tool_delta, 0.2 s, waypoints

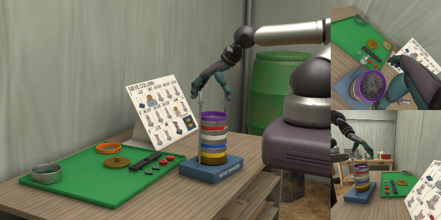R 158 276 1378, 2 100 0, -91 2 42, 96, tips 16 -18 120, 21 112 120, 4 112 122, -13 112 119, -27 106 101. Base. Camera 551, 0 23 97, 100 0 0

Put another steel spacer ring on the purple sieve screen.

R482560399500500500489t499512504i500482505m500480503r500478503l499484508 B500500500
